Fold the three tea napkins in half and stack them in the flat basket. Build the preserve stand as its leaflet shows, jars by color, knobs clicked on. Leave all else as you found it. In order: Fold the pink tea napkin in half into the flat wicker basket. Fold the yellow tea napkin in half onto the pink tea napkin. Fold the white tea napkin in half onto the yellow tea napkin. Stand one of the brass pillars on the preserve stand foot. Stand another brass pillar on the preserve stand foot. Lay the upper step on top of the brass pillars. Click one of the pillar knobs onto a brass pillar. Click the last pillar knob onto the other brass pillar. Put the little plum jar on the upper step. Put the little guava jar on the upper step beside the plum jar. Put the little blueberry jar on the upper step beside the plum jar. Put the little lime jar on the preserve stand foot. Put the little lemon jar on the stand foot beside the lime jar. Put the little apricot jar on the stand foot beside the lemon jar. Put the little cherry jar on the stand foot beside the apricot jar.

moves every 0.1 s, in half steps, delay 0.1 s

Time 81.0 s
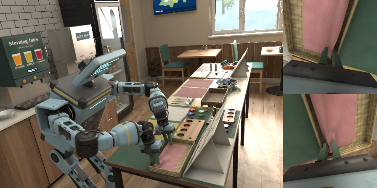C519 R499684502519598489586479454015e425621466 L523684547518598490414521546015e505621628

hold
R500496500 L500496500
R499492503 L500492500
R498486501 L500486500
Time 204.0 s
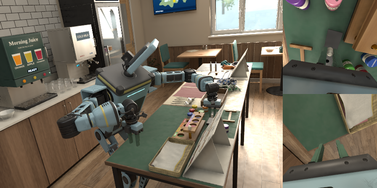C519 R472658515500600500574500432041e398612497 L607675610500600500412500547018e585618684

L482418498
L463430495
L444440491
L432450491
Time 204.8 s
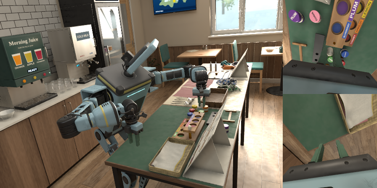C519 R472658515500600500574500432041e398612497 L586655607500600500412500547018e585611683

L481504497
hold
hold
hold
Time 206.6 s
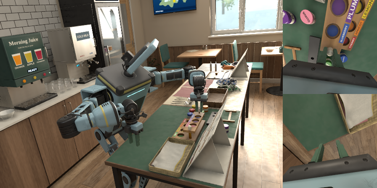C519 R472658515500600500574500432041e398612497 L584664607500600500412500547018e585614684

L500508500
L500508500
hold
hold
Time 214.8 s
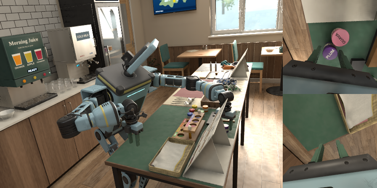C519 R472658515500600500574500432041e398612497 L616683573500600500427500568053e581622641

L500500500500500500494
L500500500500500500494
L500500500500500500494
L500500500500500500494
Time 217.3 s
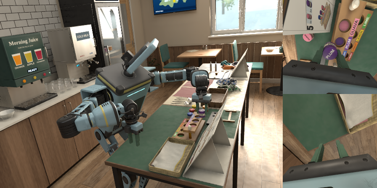C519 R472658515500600500574500432041e398612497 L577655580500600500413500550040e585609656

L464502505500496500500
L482502502
L494500501
hold
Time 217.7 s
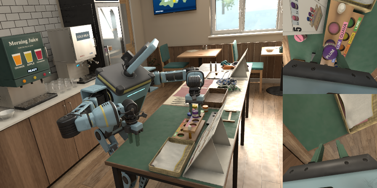C519 R472658515500600500574500432041e398612497 L571655581500600500412500547040e585610656

hold
L500512500
L500524500
L502526500
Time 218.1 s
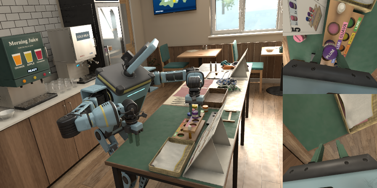C519 R472658515500600500574500432041e398612497 L571658581500600500412500547040e585611656

L500520500
L500518500
L500516500
L500514500
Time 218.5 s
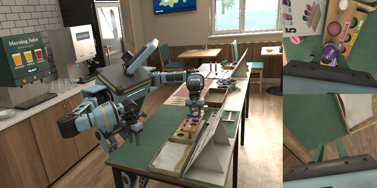C519 R472658515500600500574500432041e398612497 L571662581500600500412500547040e585613656

L500514500
L500510500
L500508500
hold
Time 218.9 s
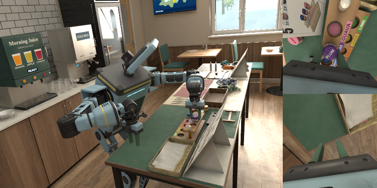C519 R472658515500600500574500432041e398612497 L571664581500600500412500547040e585615656

L500502500
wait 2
L500502500500500500516
hold
L500500500
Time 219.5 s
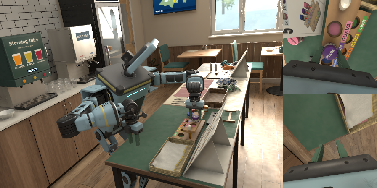C519 R472658515500600500574500432041e398612497 L571665581500600500412500547056e585615656

hold
hold
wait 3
L500478500
L504456499e500472498
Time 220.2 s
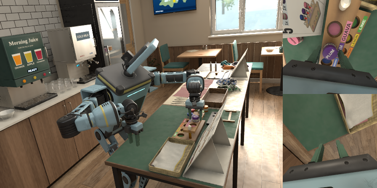C519 R472658515500600500574500432041e398612497 L571664581500600500412500547056e585614656

L520448495496500503500
L539456491493500505500
L564478483487498508500
L582498479483498508500
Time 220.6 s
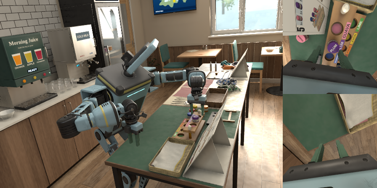C519 R472658515500600500574500432041e398612497 L577654579498600496412500547056e585610658

L590508478483500508500
L588512476483500508500
L571526476485500508500
L554546479489500506500e498522488
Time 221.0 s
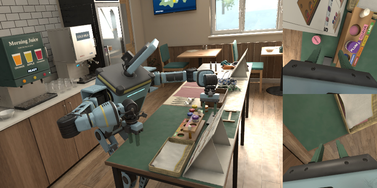C519 R472658515500600500574500432041e398612497 L596656574491598483412500547056e586615657

L533560479492500503500e497524490
L520564483494500501500e497528490
L510552486496500501500
L507536491
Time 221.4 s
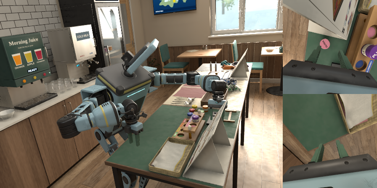C519 R472658515500600500574500432041e398612497 L603668570488597478412500547056e585620655

L501520496
L500506500
hold
hold
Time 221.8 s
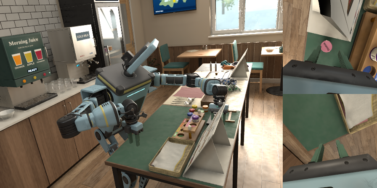C519 R472658515500600500574500432041e398612497 L603672569488597477412500547056e585621654

L509510489494500503500
L515524480491500505500
L510536486493500505500
L503538494
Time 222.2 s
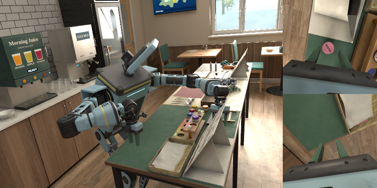C519 R472658515500600500574500432041e398612497 L605676567485595473412500547056e584625653

L500534500
L500526500
L500516500
hold
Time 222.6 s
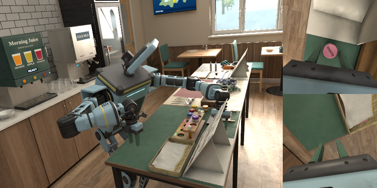C519 R472658515500600500574500432041e398612497 L605682567485595473412500547056e583628652

hold
hold
L500498500500500500494
hold
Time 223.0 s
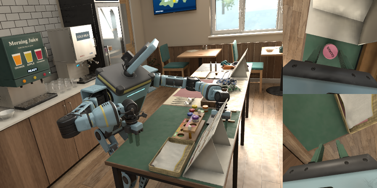C519 R472658515500600500574500432041e398612497 L605682567485595473412500547050e583628652

L500500500500500500494
hold
L500500500500500500494
hold
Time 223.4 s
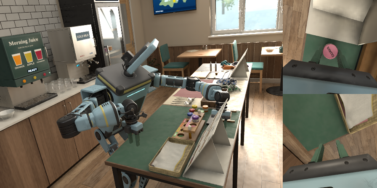C519 R472658515500600500574500432041e398612497 L605682567485595473412500547041e583628652

L500500500500500500494
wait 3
L500478502
L500452502
L499426504e507460509
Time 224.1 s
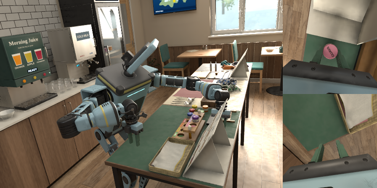C519 R472658515500600500574500432041e398612497 L606677567485595472412500547041e584625653

L491416507
L475416511
L456426516
L440436520
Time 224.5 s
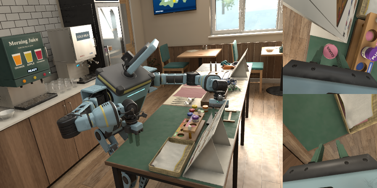C519 R472658515500600500574500432041e398612497 L600660569485595472412500547041e585617657

L430444520
L422458509e502478518
L417472497
L411488486
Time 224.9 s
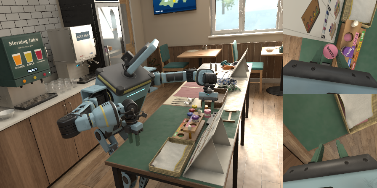C519 R472658515500600500574500432041e398612497 L583650571486595473412500547041e586613662

L412498478
L420506479
L437512484500500500500
L460520491
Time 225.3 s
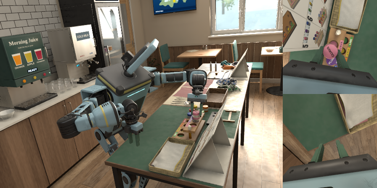C519 R472658515500600500574500432041e398612497 L566651567486595473412500547041e585614657

L480526499
L492518501
hold
hold
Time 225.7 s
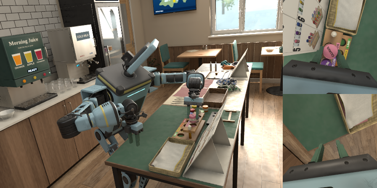C519 R472658515500600500574500432041e398612497 L563655567485595472412500547041e585616656

L500512500e500498502
L500524500
L500524502
L500520502
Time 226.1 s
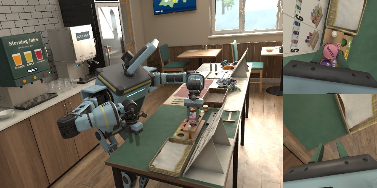C519 R472658515500600500574500432041e398612497 L563659567485595473412500547041e585617657

L500516500
L500516500
L500514500
L500510500
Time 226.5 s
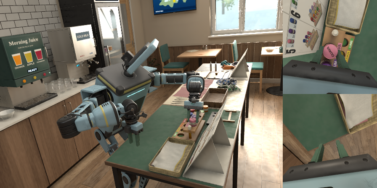C519 R472658515500600500574500432041e398612497 L563663567485595473412500547041e585619657

L500508500
L500506500
L500504500
L500502500
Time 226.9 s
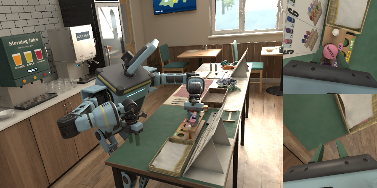C519 R472658515500600500574500432041e398612497 L563664567485595473412500547041e585619657

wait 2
L500502500500500500516
hold
L500500500
hold
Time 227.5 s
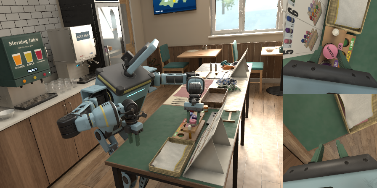C519 R472658515500600500574500432041e398612497 L563664567485595472412500547057e585620657

hold
hold
L500478502
L503456506502500500503
L505446520506500497500
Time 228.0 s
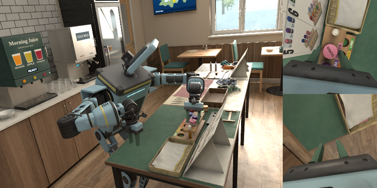C519 R472658515500600500574500432041e398612497 L563661567485595473412500547057e585617657

L505448538508500497500
L511466563509500495500e507474548
L514490587511500494500e505480564
L513500597511500494500
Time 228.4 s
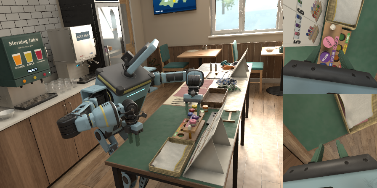C519 R472658515500600500574500432041e398612497 L565652578489597478412500547060e586612666

L515500597511500494500
L513504597513500494500
L513502595513500494500
L515500595513500494500
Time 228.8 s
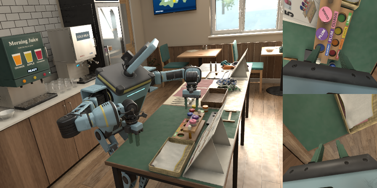C519 R472658515500600500574500432041e398612497 L568652599493599487412500547060e585612683

L515500595513502494500
L513502595513502494500
L513508591511500494500
L510528573509500495500
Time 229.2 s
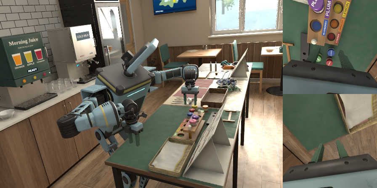C519 R472658515500600500574500432041e398612497 L571653620498600496412500547060e581612700

L507550552506500497500
L504564530504500499500
L504566516
L503554508
